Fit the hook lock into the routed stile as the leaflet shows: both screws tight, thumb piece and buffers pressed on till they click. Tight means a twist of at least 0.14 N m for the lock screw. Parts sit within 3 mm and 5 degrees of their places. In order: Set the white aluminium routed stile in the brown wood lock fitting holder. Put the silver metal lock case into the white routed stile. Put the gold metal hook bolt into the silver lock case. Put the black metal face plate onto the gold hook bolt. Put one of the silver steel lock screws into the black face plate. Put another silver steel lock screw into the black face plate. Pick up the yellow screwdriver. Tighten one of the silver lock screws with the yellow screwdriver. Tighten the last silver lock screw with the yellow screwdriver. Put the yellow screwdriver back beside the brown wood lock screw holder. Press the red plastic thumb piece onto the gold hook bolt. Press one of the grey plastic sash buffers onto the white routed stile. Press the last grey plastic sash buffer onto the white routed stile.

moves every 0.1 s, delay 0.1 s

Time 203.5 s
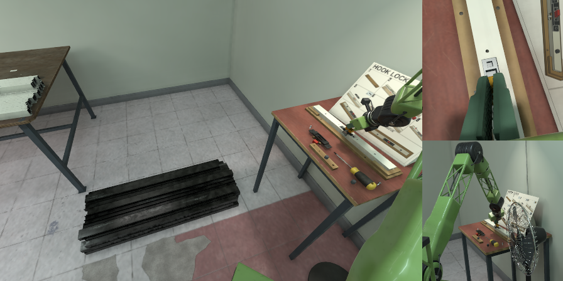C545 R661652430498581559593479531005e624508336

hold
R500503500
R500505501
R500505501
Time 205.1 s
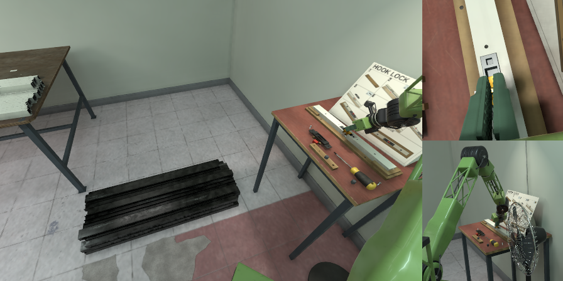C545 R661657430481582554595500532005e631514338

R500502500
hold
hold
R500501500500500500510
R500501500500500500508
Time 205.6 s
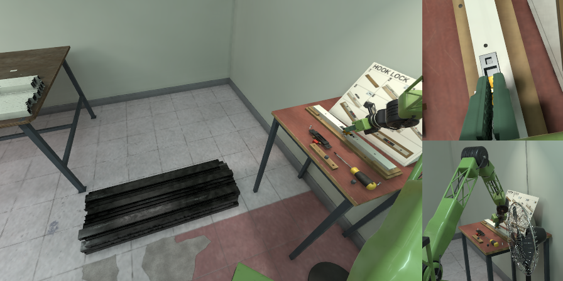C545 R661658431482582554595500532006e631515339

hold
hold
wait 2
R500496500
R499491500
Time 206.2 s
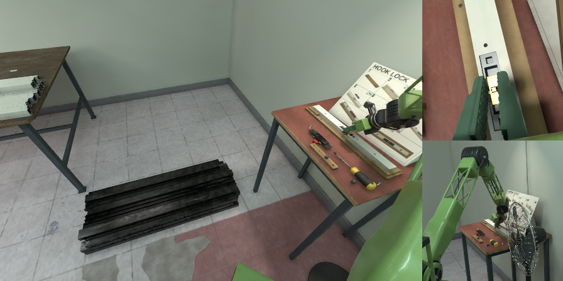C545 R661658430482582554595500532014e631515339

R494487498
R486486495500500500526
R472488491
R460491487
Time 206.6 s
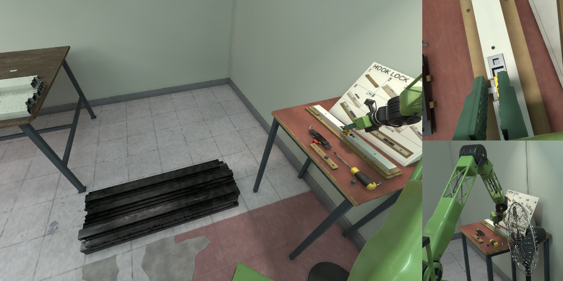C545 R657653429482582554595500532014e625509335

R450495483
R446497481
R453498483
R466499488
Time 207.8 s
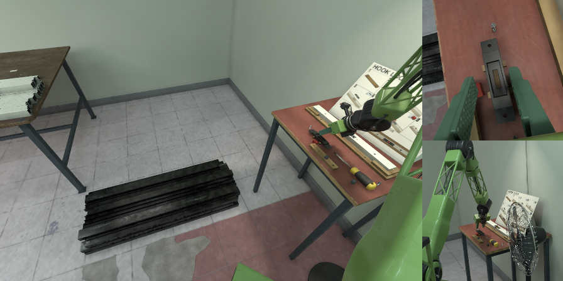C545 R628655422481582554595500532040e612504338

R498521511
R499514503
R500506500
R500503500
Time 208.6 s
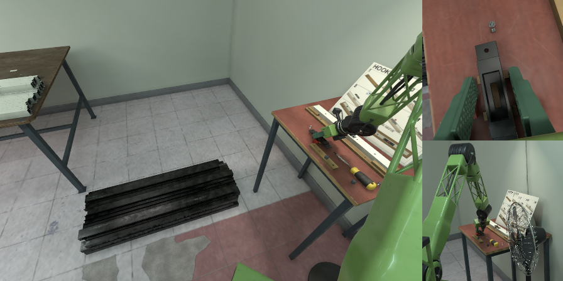C545 R627663426481582554594500533040e613509343

hold
hold
hold
hold
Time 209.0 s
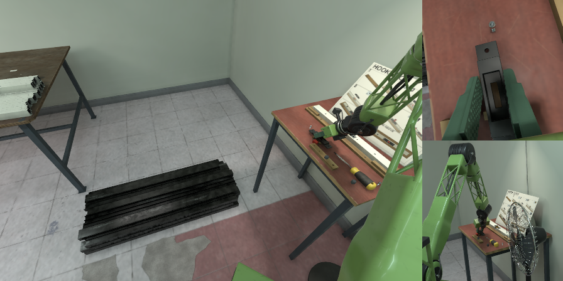C545 R627663426481582554594500533027e613509343

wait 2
R500493500
R500484500
R504475501
R511471502
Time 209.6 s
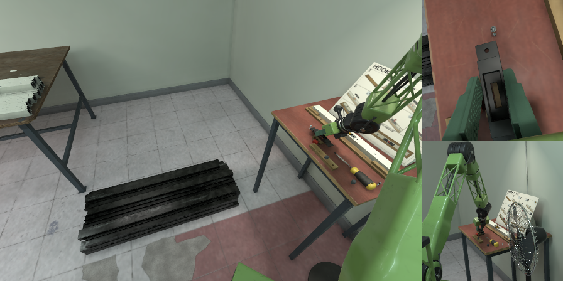C545 R628657426481582554594500533027e612505339

R523476504
R535483506501501501500
R546493509
R551498509
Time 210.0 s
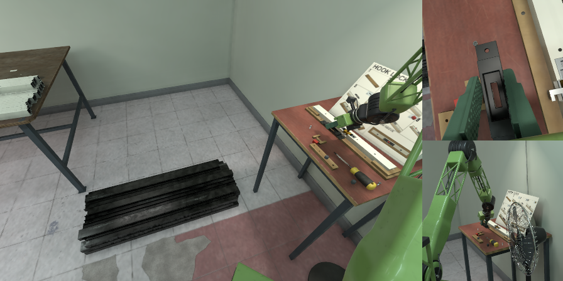C545 R639649428481582554595501532027e615503335

R548501509500500499500
R540502507
R528504505
R516506503
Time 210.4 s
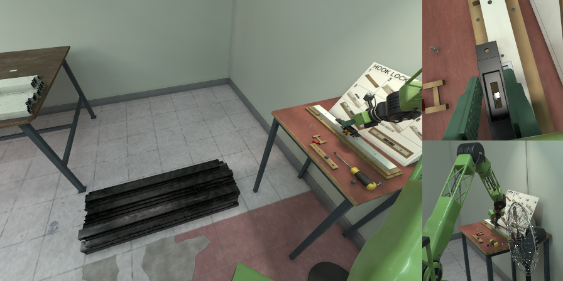C545 R659650432481582554595500532027e627510336

R507506502
R502503500
hold
R500501500
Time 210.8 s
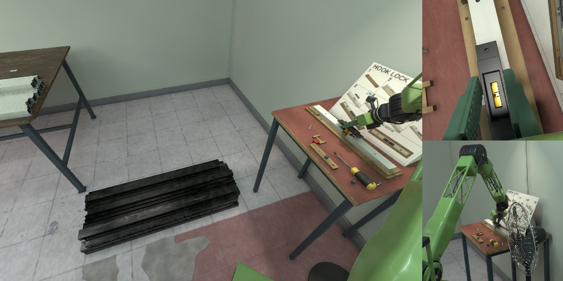C545 R661652432481582555595500532027e629512337

hold
R500500500
hold
R500503500
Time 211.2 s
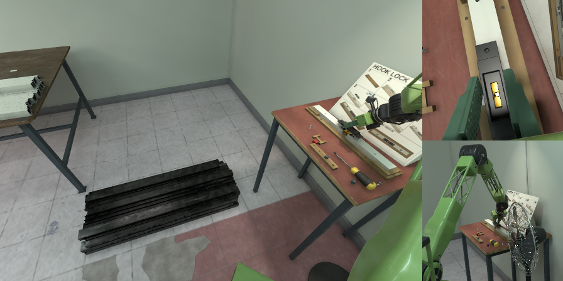C545 R661652432482582555595500532027e629512337

R500507500500499499500
R500509500
R500507500500500500500
R500506500
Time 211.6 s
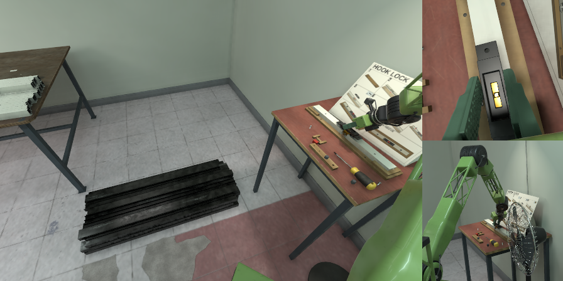C545 R661655432482582554594499533027e630514338

R500505500
R500504500
hold
R500501500
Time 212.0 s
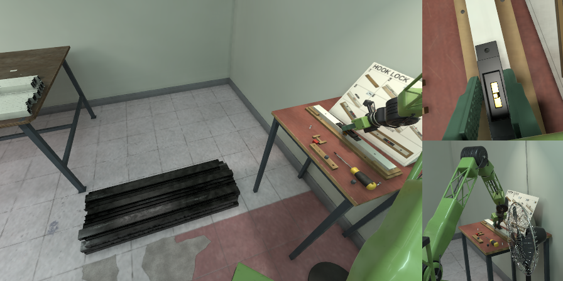C545 R661657432482582554594500533027e630515339

hold
hold
R500501500500500500510
R500501500500500500509
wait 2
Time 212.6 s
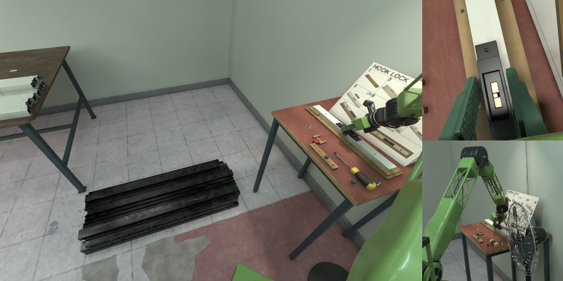C545 R661657432481582554594500533036e630515339

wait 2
R500497500
R499494500
R496491500499499500500
R492491502497498501480
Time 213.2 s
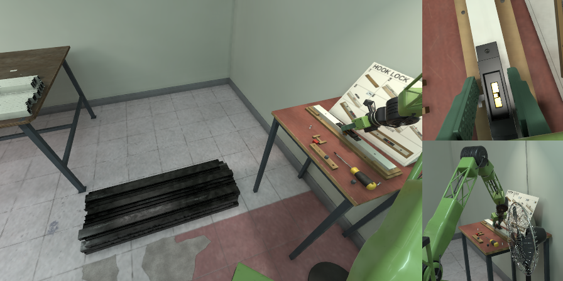C545 R661656432482582554595500533036e630514338

R484492505494496501500
R476495507492493501500
R468499508488491500500
R466501509486491498500
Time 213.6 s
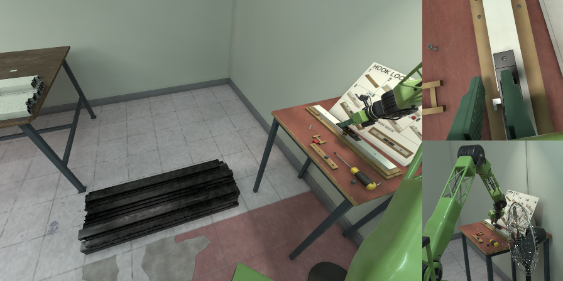C545 R652652434477586544592504540016e623513341

R464502509484492495500
R466502508483493493500
R466502509483493490500
R467502509484494487500
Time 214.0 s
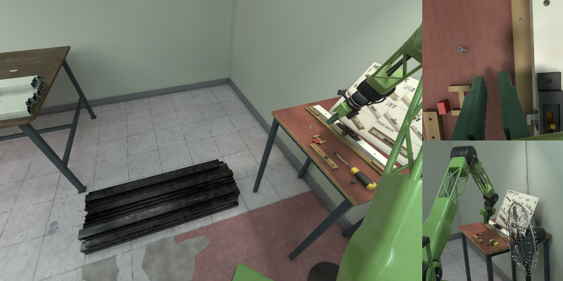C545 R639653437479595523587508548016e614514348

R471500509486495486500
R479500508490496487500
R488500504494498491500
R495499501
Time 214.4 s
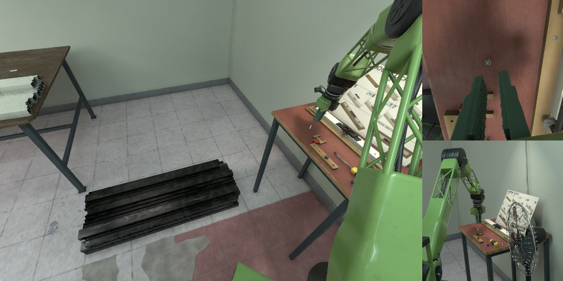C545 R626653441499600502584500554016e598516357

hold
hold
R499500501
hold
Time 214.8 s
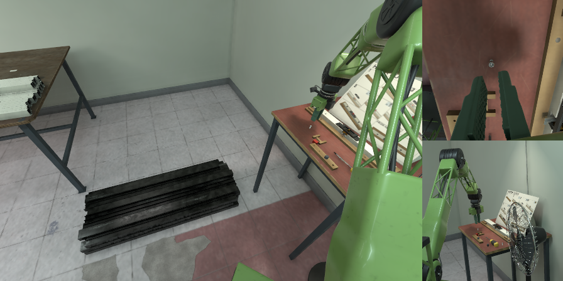C545 R626653441500600501584499554016e597516357

hold
R499501500
R499501500499500500500
hold
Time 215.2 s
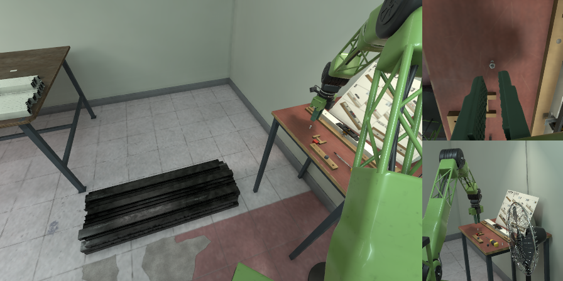C545 R625653441500600500584500554016e597516357

hold
hold
R499508500
R499516501
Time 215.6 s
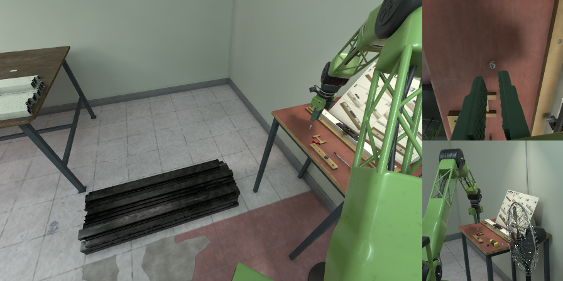C545 R625654441500600500584500554016e597516357

R499524502
R499526502
R499520501
R500511501
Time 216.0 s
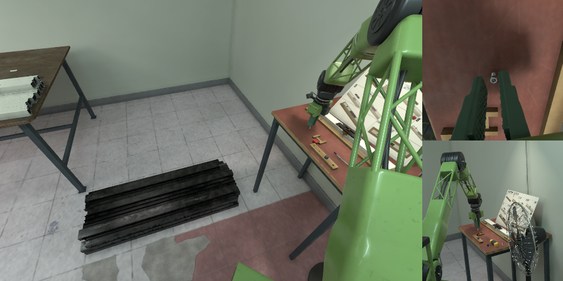C545 R625664442500600500584500554016e598522362

R500505500
R500503500
hold
R500500500501500500484
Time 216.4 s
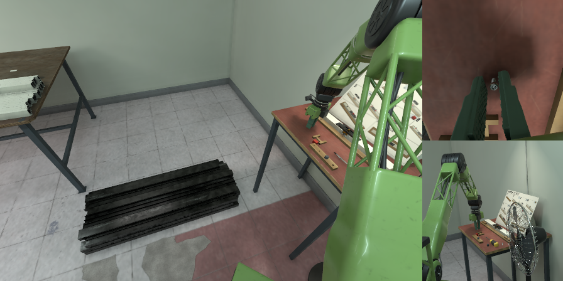C545 R625666442500600500584500554016e598523363

hold
R500500500500500500500
hold
hold
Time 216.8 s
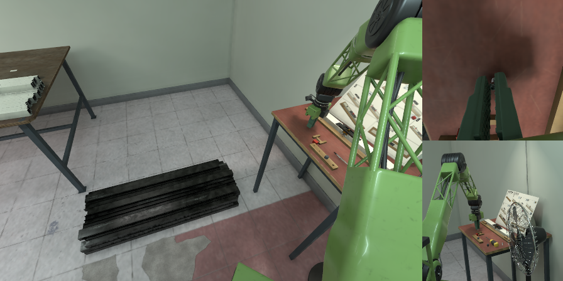C545 R625666442500600500584500554008e598522363

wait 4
R501500499
hold
hold
hold
R500493500
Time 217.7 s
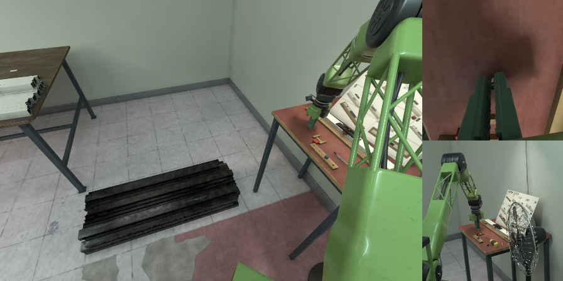C545 R625666442500600500584500554008e599522363

R501486500
R506480499500501500500
R515479498500503500500
R529480496500506500500
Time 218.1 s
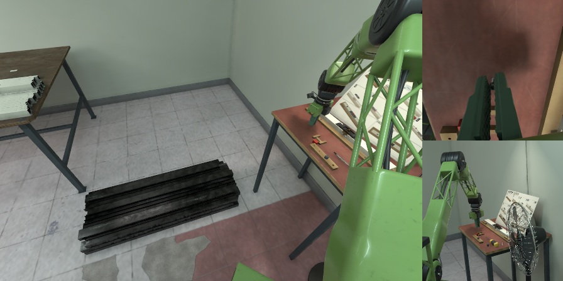C545 R627660441500600500585500553008e599519359

R542485494499509501500
R553492493499511501500
R557494493500512500500
R549495494501510499500
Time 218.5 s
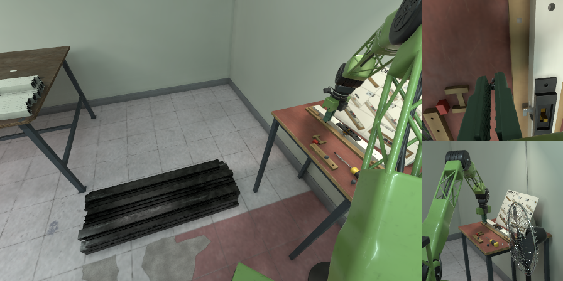C545 R643654440499600499590501543008e608519356

R535497495500507499500
R518499498
R506500499
hold
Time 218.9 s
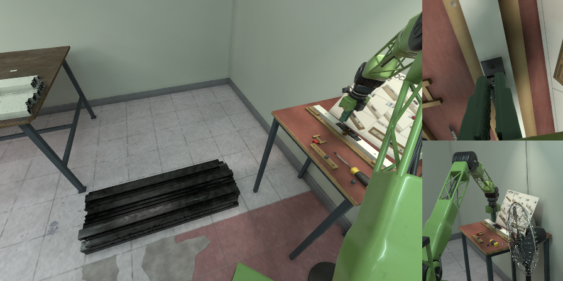C545 R659653438500600500595500533008e616522354

hold
R499504504
R497507508
R498509507
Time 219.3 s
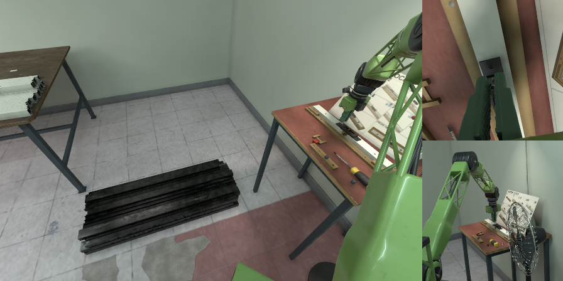C545 R659653438500600500594500533008e616522355

R499506502501501500500
R500505500
R500504500
R500503500
